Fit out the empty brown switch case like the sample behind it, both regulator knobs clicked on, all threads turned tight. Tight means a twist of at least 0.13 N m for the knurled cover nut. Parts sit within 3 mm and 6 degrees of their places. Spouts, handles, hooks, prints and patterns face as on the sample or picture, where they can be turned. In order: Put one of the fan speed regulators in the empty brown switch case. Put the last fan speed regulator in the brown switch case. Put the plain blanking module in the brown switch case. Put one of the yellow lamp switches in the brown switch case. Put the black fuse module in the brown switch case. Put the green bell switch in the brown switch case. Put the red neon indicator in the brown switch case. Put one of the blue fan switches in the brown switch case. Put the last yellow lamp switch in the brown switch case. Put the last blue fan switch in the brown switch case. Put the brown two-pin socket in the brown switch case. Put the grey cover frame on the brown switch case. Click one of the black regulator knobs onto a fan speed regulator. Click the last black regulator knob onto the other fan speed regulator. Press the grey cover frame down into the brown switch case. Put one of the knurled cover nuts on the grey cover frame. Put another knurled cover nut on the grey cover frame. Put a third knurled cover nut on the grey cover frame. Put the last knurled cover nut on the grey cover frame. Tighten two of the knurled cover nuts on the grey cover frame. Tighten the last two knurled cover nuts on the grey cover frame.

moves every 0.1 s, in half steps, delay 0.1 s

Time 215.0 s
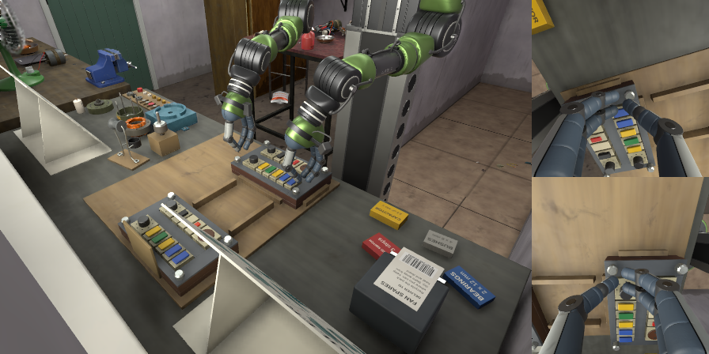C537 R482616446500600500565500576004t500489645i512510647m488510647e528551538 L521616407500600500408500462005t500512646i512490647m488490647e606551465

R477498487 L481498489 B490507495
R477500487500498500500 L482498492500498500500 B490506495
R479500488 L483500493 B491506496
R483498490500498500500 L485498494499498502500 B492506496
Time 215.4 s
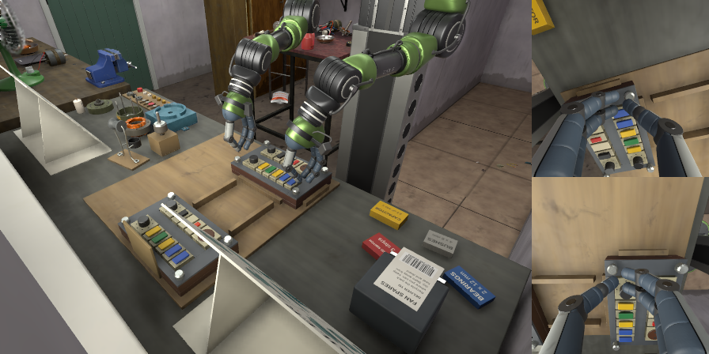C537 R482616446500600500565500576004t500489645i512510647m488510647e532551536 L521616407500600500408500462005t500512646i512490647m488490647e607551463

R484498491500498500500 L486498492499498502500 B493505497
R487498490 L488500493 B494505497
R486500492 L490500494500498500500 B494504497
R488498493 L490498494 B495504497
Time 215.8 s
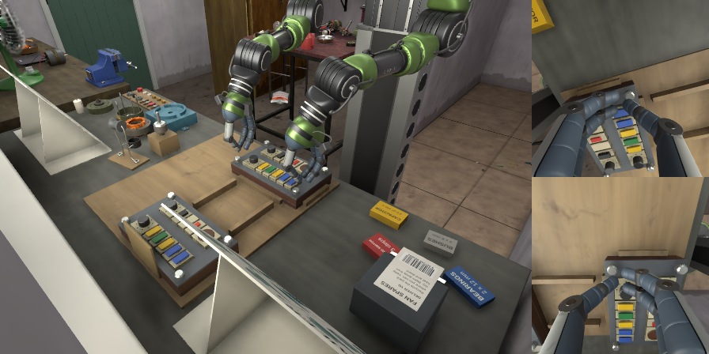C537 R482616446500600500565500576004t500489645i512510647m488510647e534550535 L521616407500600500408500461005t500512646i512490647m488490647e608550462

R491498495500498500500 L493498496 B496503498
R495498497 L494498499 B497502499
R497500498 B498501499
L497498501
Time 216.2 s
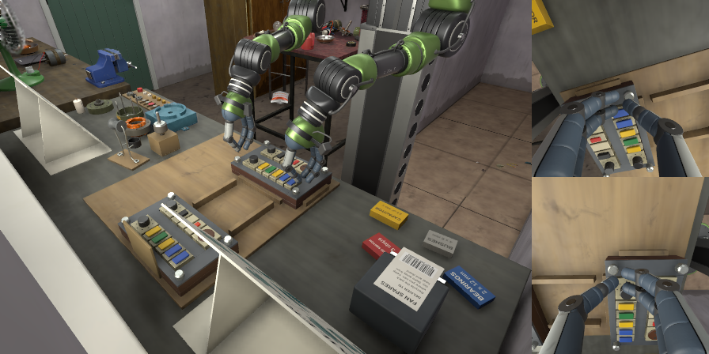C537 R482616445500600500565500576004t500489645i512510647m488510647e535550534 L521616406500600500408500461005t500512646i512490647m488490647e608550461

hold
hold
R500498500
hold
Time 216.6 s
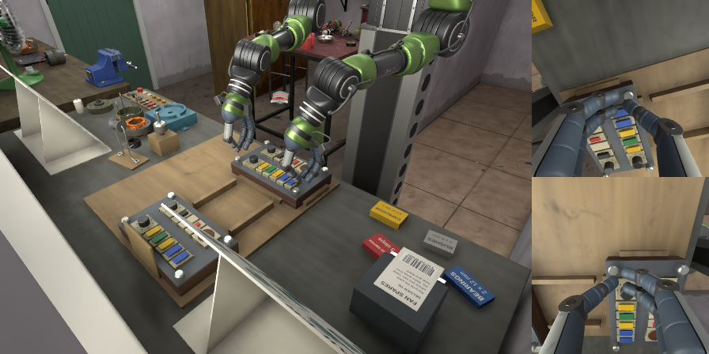C537 R481616445500600500565500576004t500489645i512510647m488510647e535550533 L520616406500600500408500462005t500512646i512490647m488490647e608550461

hold
R502500501 L502500501
R497508498 L494508499
R491518492 L486516497
R485526489 L480526495
